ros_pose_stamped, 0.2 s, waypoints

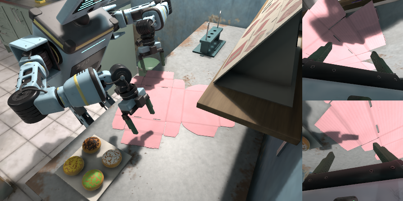R 626 -218 81, 40 0 -91, 0 100 0, 110. L 460 130 82, 31 -15 -94, 43 90 0, 110. Camera 940 -627 657, -41 61 -67, 85 53 -3
right_pose: {position: {x: 0.6257, y: -0.2183, z: 0.0813}, orientation: {x: -0.002, y: 0.978, z: 0.000, w: 0.206}}
right_gripper: {position: 0.1100}
left_pose: {position: {x: 0.4598, y: 0.1304, z: 0.0821}, orientation: {x: 0.220, y: 0.960, z: -0.039, w: 0.171}}
left_gripper: {position: 0.1100}

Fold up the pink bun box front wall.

right_pose: {position: {x: 0.6255, y: -0.2182, z: 0.0815}, orientation: {x: -0.002, y: 0.978, z: 0.000, w: 0.207}}
left_pose: {position: {x: 0.4556, y: 0.1259, z: 0.0773}, orientation: {x: 0.233, y: 0.954, z: -0.044, w: 0.181}}
